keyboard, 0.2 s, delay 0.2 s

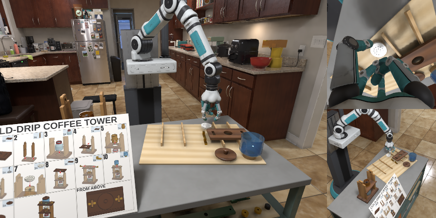R 246 420 943, 1 100 0, -11 0 -99, 74, tips 0 -45 146, -20 7 93, 26 36 146, -26 37 146, 10 3 128. Base. Camera 502, -1 37 93, 100 2 0

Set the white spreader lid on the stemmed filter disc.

> a1 x1
